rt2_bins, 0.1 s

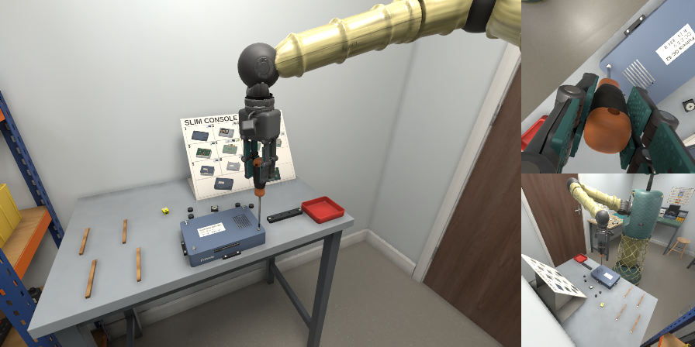R 662 -297 221, 0 -1 -100, 100 10 -1, 31. Base. Camera 329 110 472, 57 -70 -44, -77 -63 1

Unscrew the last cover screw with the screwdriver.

0 127 128 129 128 127 89 206 128 128 128
